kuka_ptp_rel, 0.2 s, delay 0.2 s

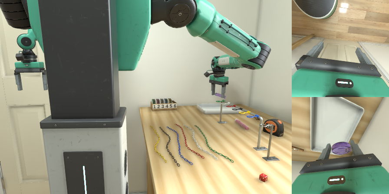R joints 37 61 -37 73 -117 80 -116, 603 -618 100, 11 -6 -99, 88 48 7, 65. L joints 120 -15 138 142 102 44 61, 315 388 202, 0 0 -100, 0 100 0, 110. Torso joints 720. Base. Camera -571 -141 333, 98 -1 -20, -1 -100 -1

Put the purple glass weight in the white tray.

R: PTP_REL {A1 -2.08, A2 0.41, A3 -1.94, A4 1.03, A5 -7.10, A6 -4.95, A7 2.68}
R: GRIP(55.3)
